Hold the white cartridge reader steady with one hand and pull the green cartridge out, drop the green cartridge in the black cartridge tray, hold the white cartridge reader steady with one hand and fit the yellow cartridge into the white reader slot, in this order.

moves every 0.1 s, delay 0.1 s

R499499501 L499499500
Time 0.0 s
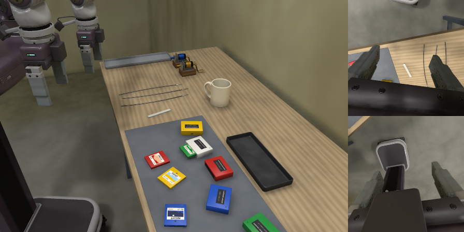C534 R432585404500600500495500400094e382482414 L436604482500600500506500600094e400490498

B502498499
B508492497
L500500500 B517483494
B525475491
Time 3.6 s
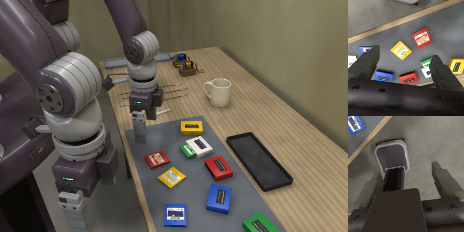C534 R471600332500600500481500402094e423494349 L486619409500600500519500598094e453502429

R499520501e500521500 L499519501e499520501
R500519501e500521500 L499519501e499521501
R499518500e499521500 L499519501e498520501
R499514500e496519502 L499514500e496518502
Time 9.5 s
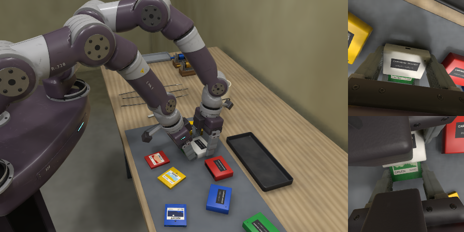C534 R515657432532593518547500412056e460550396 L528658438487599493547500412078e490549445

hold
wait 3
R497499499
R494499497
R491499496
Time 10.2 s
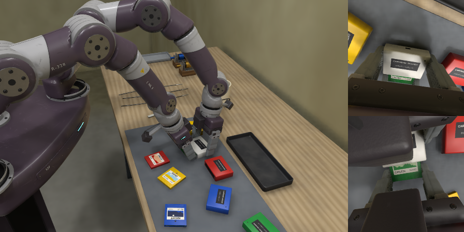C534 R515657432532593518547500412056e460550396 L528658438487599493547500412078e490549445

R487499494
R483499491500500500500
R479499489
R481499491
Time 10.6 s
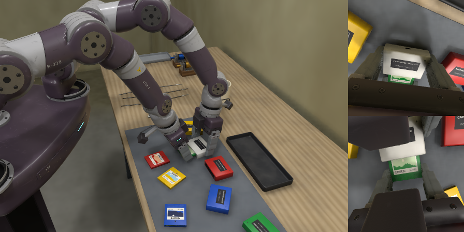C534 R511657430533593518547500412056e458548395 L528658438487599493547500412078e490549445

R483499492
R487494494
R492487496
R495479497
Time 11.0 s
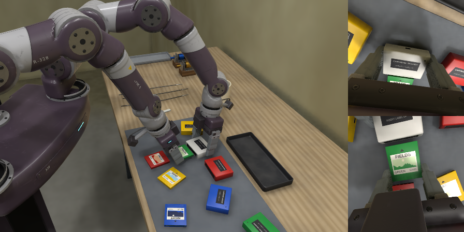C534 R505656426533593518547500412056e454546393 L528658438487599493547500412078e490549445

R497475498
R498476499
R499482499
R499489499
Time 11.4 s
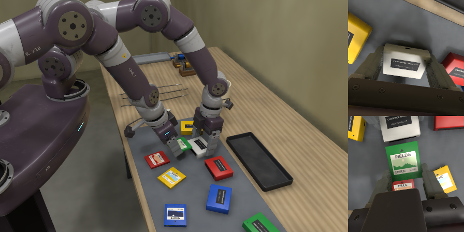C534 R504647426533593518547501412056e451538391 L528658438487599493547500412078e490549445

hold
hold
hold
R503499494
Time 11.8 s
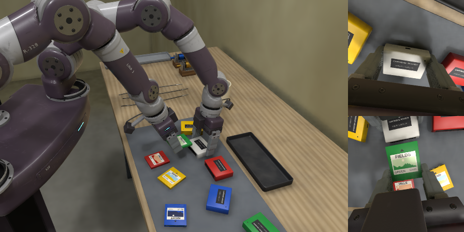C534 R504644426533593518547501412056e451536391 L528658438487599493547500412078e490549445

R508499487501501499500
R515499476501501498500
R522498467501502497500
R526498460501503496500
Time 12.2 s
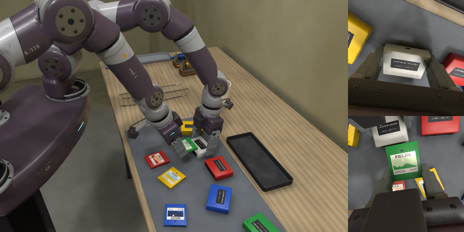C534 R509644419534592519546501411056e453535388 L528658438487599493547500412078e490549445

R529498458501503496500
R534498458502502497500
R541498458503502496500
R547498468504503495500
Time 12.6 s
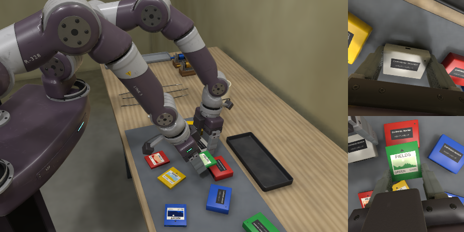C534 R523644403539590519542500409056e459536379 L528658438487599493547500412078e490549445

R552497482502504494500
R556497498501504494500
R556497512502503494500
R555498522502503495500
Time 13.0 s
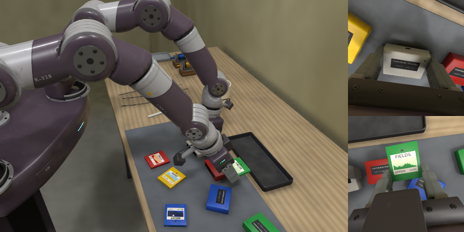C534 R545643397546587520538501407056e467546372 L528658438487599493547500412078e490549445

R553498527502503495500
R547504525502502495500
R538514522502502495500
R524521514
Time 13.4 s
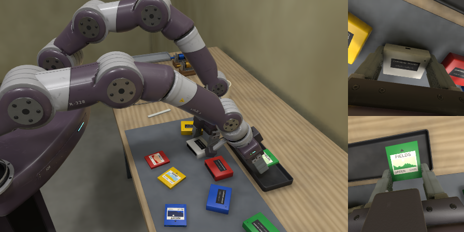C534 R566645407551584520534501406056e476563377 L528658438487599493547500412078e490548445

R510524506
R501522502
R498518501500500499515
R498511500
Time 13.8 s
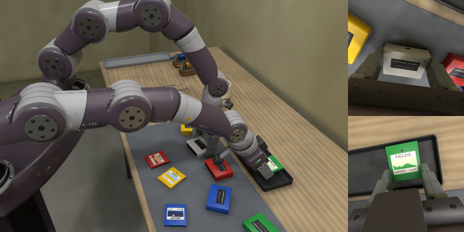C534 R571655409553582520533501406057e479579379 L528658438487599493547500412078e490548445

R498505500
hold
hold
hold
hold
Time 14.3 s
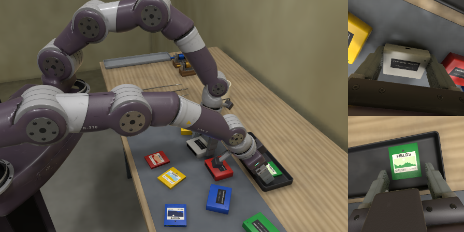C534 R571657410553582520533501406071e479582379 L528658438487599493547500412078e490548445

R498492499500500500503
R498483499
R496468499
R488462498500498501500
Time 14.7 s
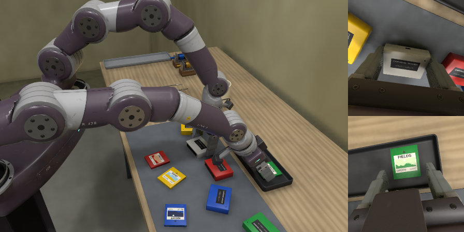C534 R571653409553582520533501406074e479579379 L528658438487599493547500412078e490548445

R469469495499495502500
R451484491498492504500
R441493489498490505500
R439498489498490506500
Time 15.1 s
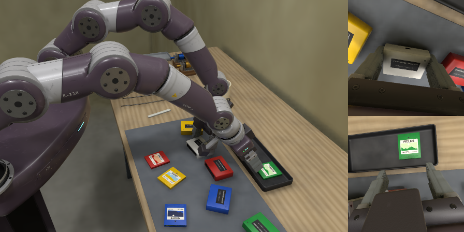C534 R556642407549584523541500409074e474558378 L528658438487599493547500412078e490549445

R439499489497490506500
R439500489497490505500
R439500489497490505500
R439500489497490506500
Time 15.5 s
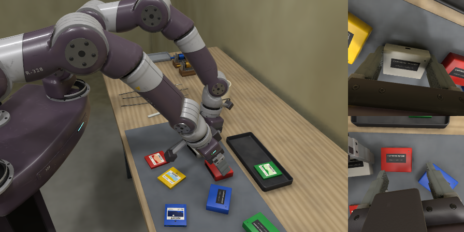C534 R531642403541588526554500416074e463543374 L528658438487599493547500412078e490549445

R439500489497490505500
R440500490497490505500
R444502491496490505500
R452504492497492504500
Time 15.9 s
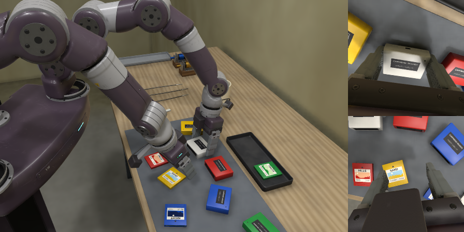C534 R507642399532591527565500424074e449536370 L528658438487599493547500412078e490549445

R469509495498495503500
R484512497499497502500
R494509499
hold
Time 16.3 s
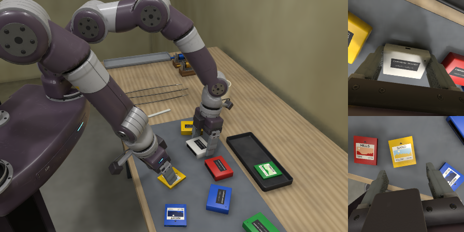C534 R496646397527593527570500429074e442536369 L528658438487599493547500412078e490549445

hold
R498499499
hold
R499500500
R501505502
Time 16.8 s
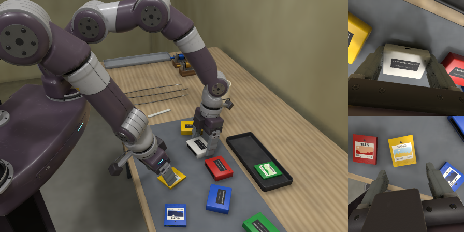C534 R496646397527593527570500429074e442536369 L528658438487599493547500412078e490549445

R502511505
R504518508
R505522509
R505520507
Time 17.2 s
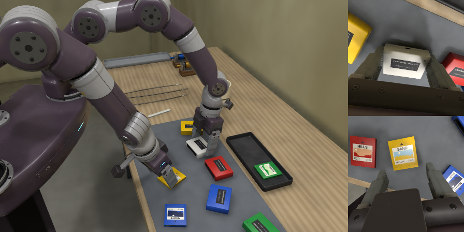C534 R497651399526593527570500429074e445541370 L528658438487599493547500412078e490549445

R504514505
R502507502
hold
hold
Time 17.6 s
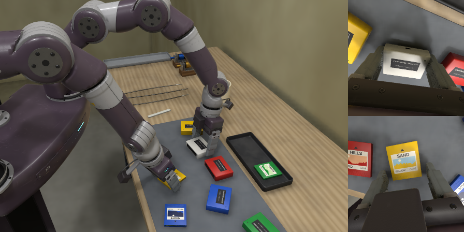C534 R499658401526593527570500429074e447547372 L528658438487599493547500412078e490549445

R499499500500500500460
R499499500500500500460
R499499500500500500460
R499499499500500500490
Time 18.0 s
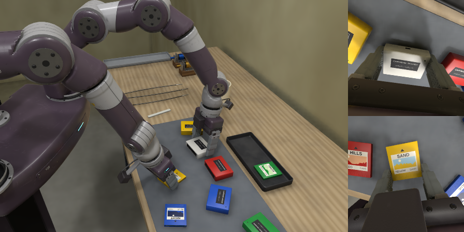C534 R499658401526593527570500429056e447547372 L528658438487599493547500412078e490549445

R499499499500500500490
R499499499500500500490
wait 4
R499492500
R499483500
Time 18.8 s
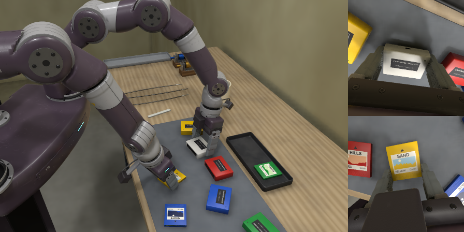C534 R499658401526593526570500429056e448547372 L528658438487599493547500412078e490549445

R500470502500501500500
R501463507500503500500
R504470521499507500500
R508483535499511500500
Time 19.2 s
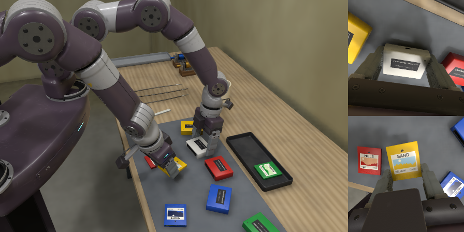C534 R499645403528593525568500427056e446537373 L528658438487599494547500412078e490549445

R509493539500512500500
R507499534501510500500
R505502530501509500500e507506524
R505502529501509500500e500512519
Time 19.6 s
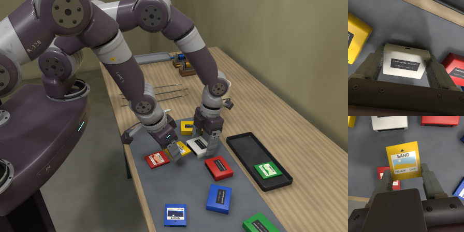C534 R502644417530593520556500417056e454531386 L528658438487599493547500412078e490549445

R505510525501508499500
R503523516500505499500
R501525507501503499500
R500520501
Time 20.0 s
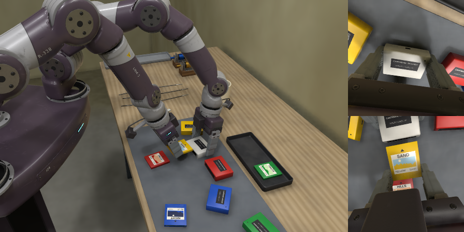C534 R504651426532593516548499412056e454538393 L528658438487599493547500412078e490549445

R499511499
R499504499500500500500
hold
hold
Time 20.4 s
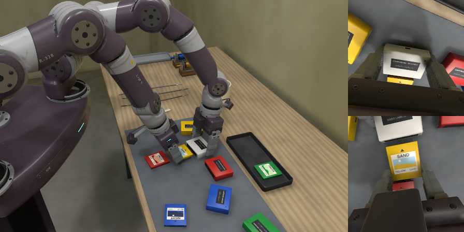C534 R505655426532593517547500412056e455543394 L528658438487599493547500412078e490549445

R501500499
R504501500500500499500
R505501501
R505499502
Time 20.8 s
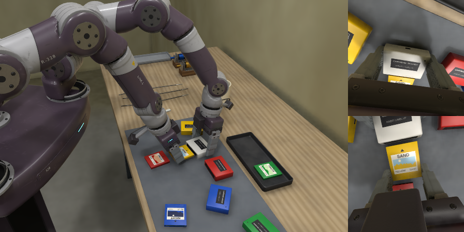C534 R506655427533593517547499412056e456544394 L528658438487599493547500412078e490549445

R505499503
R505499503
R508499504
R510499505
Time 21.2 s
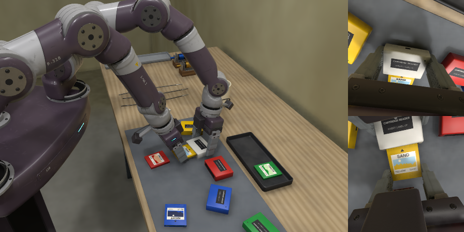C534 R509656428533593517547499412056e458545395 L528658438487599493547500412078e490549445

R511499505
R511499505
R509499505
R507499503
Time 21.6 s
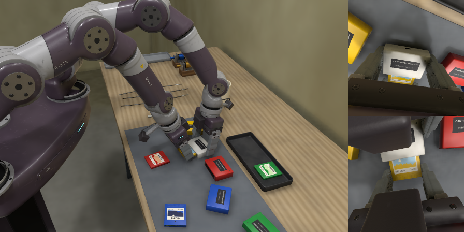C534 R514656431533593517547500412056e460547396 L528658438488599493547500412078e490549445

R506499503 L497499499
R506499503 L494499498
R507499504 L492499497
R508499504 L491499496
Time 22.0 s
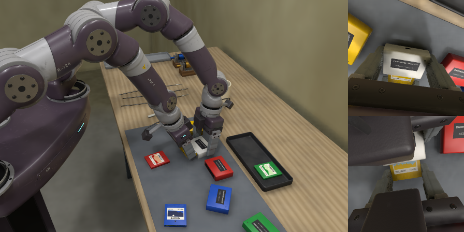C534 R515656432532593516547499412056e461548397 L528658438489599494547500412078e490548445

hold
R506497503
R503497502502500497500 L494500498
R500497500 L496500499
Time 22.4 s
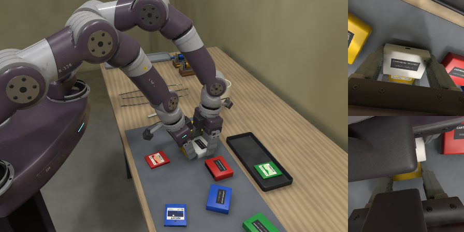C534 R515656432531594516547499412056e461549397 L528658438490599494547500412078e489548444

R498497499 L497500499
R497497498 L499499499
R497498498
hold
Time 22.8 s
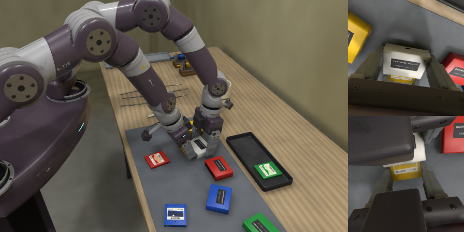C534 R515656431533593517547500412056e461548397 L528658438487599493547500412078e490549445

hold
R497499498500500500520 L500499500500500499516
hold
R498498499
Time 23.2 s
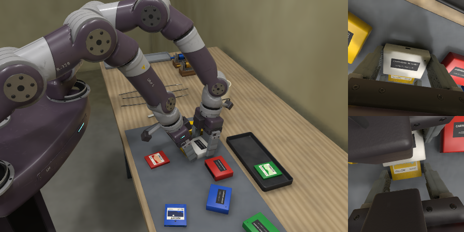C534 R514656431533593517547500412077e461548397 L528658438488599493547500412094e490549445

hold
R498496499 L499496500
R496491498 L500490500
R492482496 L501481502
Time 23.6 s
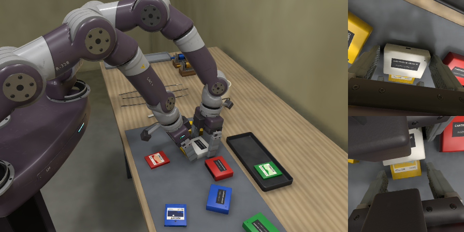C534 R514655431533593517547500412076e460547396 L528658438488599493547500412094e490548445

R488473493 L501471504
R486467487 L497465509
R484466481 L492464517
R483468477 L488467523
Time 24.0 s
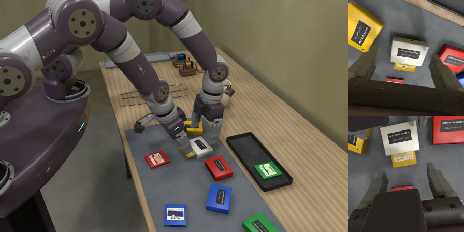C534 R510643427533593518547500412076e456538393 L528646442488599493547500412094e486541446

R483470476 L487469524
R486475479 L488475520
R490482485 L491482514
R494489491 L495490508
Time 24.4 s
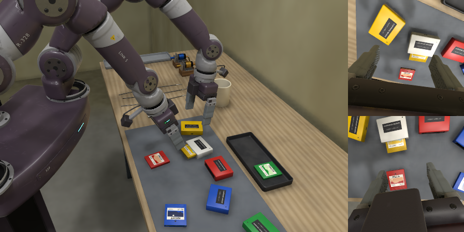C534 R504632418533593518547500412076e448526385 L523634451488599493547499412094e479532451

L498495503
hold
hold
hold
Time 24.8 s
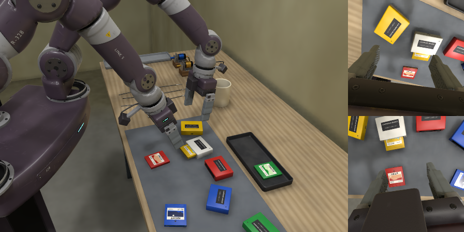C534 R503630417533593517547500412076e446524383 L523632452488599493547500412094e477530453

hold
hold
R498499499
hold
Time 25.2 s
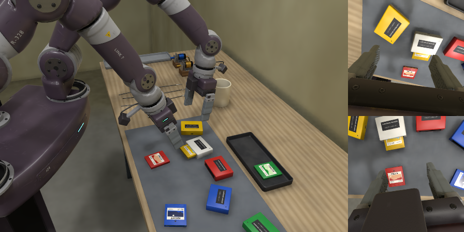C534 R503630417533593517547500412076e446524383 L523632452488599493547500412094e477530452

hold
hold
hold
hold
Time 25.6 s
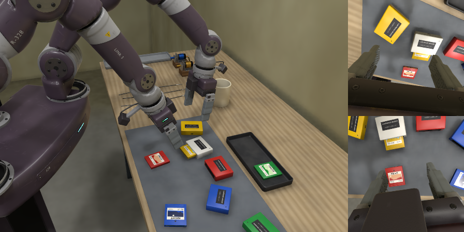C534 R503630417533593517547500412076e446524383 L523632452488599493547500412094e477530452

done
